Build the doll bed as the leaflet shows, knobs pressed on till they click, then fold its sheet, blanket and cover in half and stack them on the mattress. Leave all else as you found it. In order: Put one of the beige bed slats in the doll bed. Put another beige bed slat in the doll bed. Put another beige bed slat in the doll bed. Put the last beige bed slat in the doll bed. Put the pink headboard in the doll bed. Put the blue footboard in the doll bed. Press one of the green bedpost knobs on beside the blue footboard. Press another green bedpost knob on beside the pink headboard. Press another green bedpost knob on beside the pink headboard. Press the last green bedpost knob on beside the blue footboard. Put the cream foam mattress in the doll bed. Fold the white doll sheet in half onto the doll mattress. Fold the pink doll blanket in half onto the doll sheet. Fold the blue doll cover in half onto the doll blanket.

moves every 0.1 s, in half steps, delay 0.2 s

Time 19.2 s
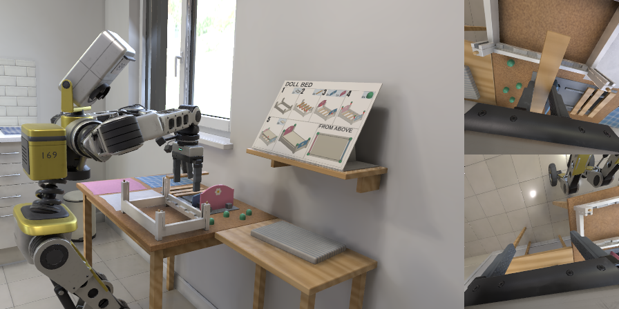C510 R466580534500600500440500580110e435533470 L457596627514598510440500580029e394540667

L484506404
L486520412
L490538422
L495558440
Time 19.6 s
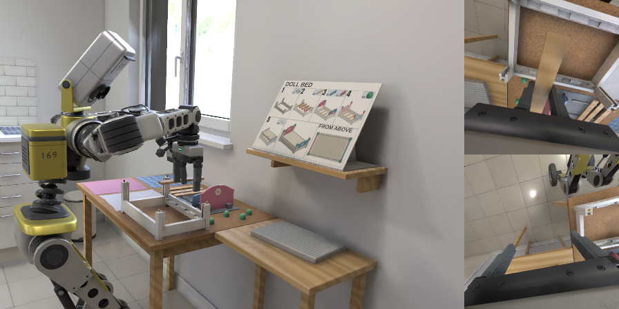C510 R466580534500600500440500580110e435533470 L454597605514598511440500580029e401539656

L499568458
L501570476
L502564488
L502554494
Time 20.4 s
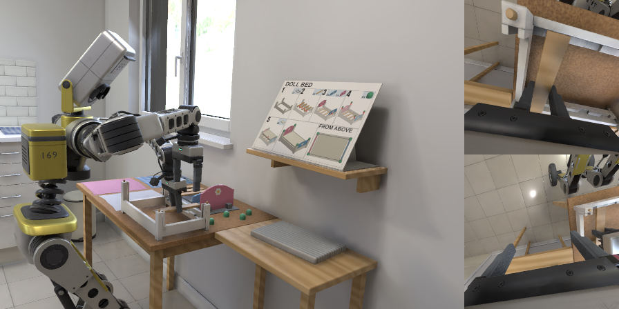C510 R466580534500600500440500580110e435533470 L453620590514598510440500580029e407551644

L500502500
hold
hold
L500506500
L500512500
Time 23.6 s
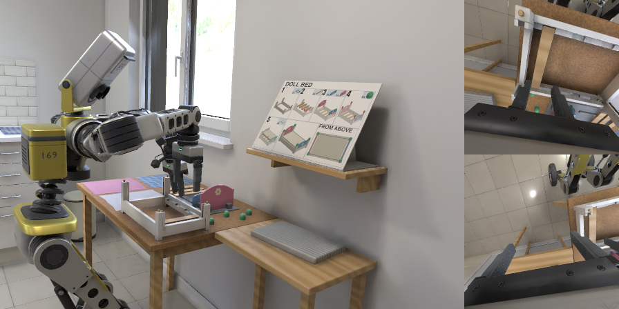C510 R466580534500600500440500580110e435533470 L453602594514598510440501580040e405542647

L500488600500500502497
L502498602500500502497
L502502602
L500502600
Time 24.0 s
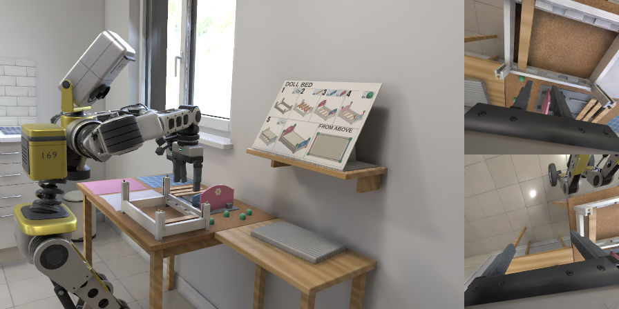C510 R466580534500600500440500580110e435533470 L453596615514599510440500580037e398538661

L500500602
L502500602
L502500602
L502500600
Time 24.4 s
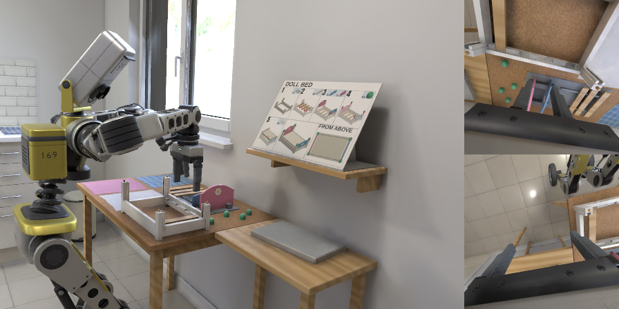C510 R466580534500600500440500580110e435533470 L453596637514599510440500580037e389539673

L502500602
L500500602
L500500602502500500497
L500500600
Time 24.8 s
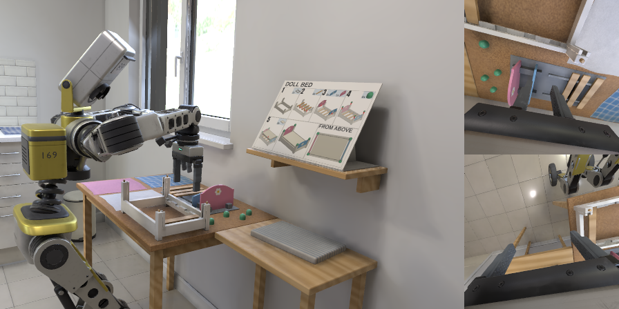C510 R466580534500600500440500580110e435533470 L454596659514599510440500580037e381541681

L502502600
L502510598
L502522594500500498500
L502542582
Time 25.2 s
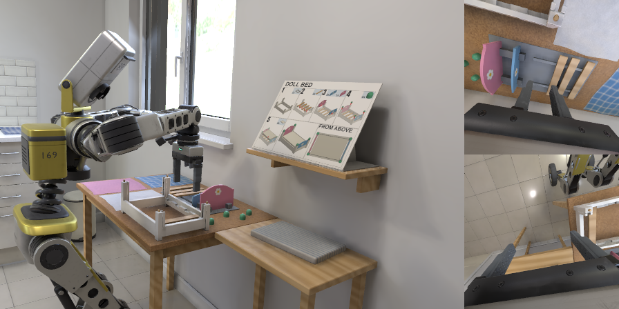C510 R466580534500600500440500580110e435533470 L454597681513599510441500580034e375542685

L504560566
L507574544
L507580526
L506578514
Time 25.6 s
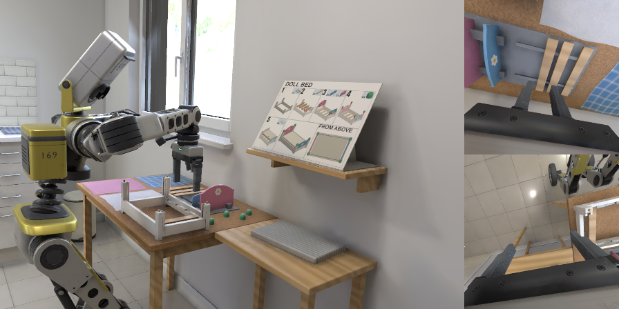C510 R466580534500600500440500580110e435533470 L454607697514599510441500580034e375548686

L504570506
L504556502
L502542502
L502528500
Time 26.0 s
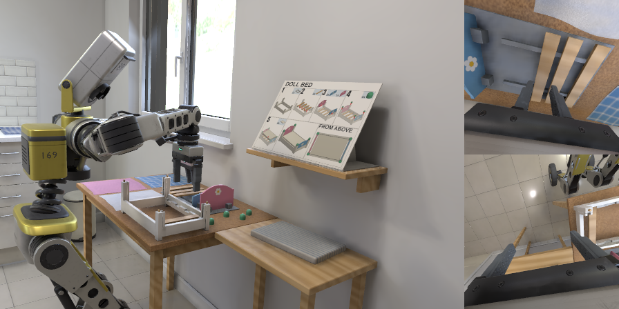C510 R466580534500600500440500580110e435533470 L455623700514599510441500580034e377556684

L502516500
L500508500
hold
L500500500
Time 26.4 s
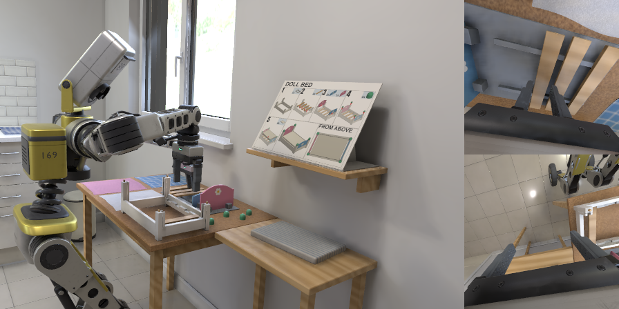C510 R466580534500600500440500580110e435533470 L456628700514598510441500580034e378560683

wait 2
L500508500
L500516500
L500526500
L500532500
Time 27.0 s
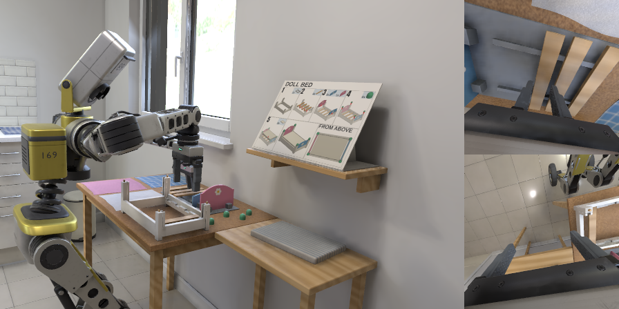C510 R466580534500600500440500580110e435533470 L456630700514598510441500580034e378560683

L498528500
L500516500
L500508500
hold
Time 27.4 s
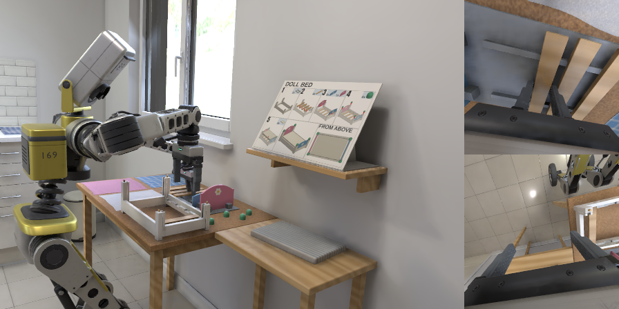C510 R466580534500600500440500580110e435533470 L456635700514598510441500580034e379563682

hold
L500500500500500500486
hold
hold
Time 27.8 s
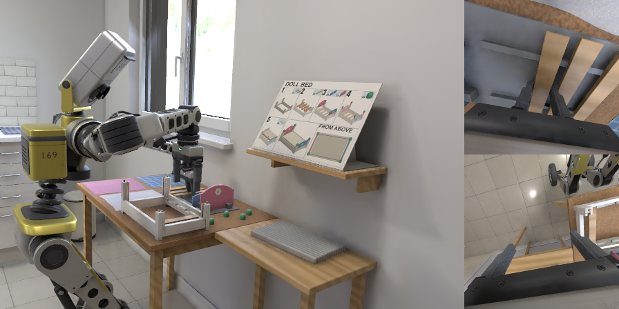C510 R466580534500600500440500580110e435533470 L456636700514598510441500580034e379564681

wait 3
L500490500
L500480500
L500462500
L500446500
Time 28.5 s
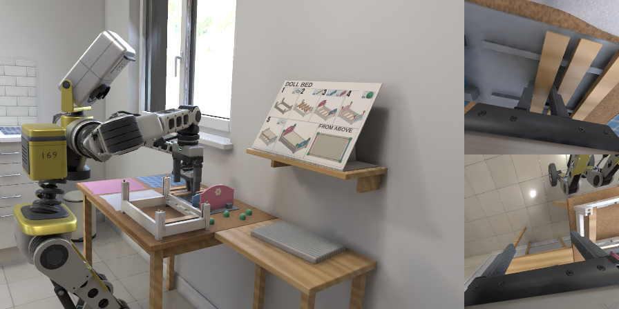C510 R466580534500600500440500580110e435533470 L456635700514598510441500580029e379563682

L500426500
L500412500
L500402498
L498400494
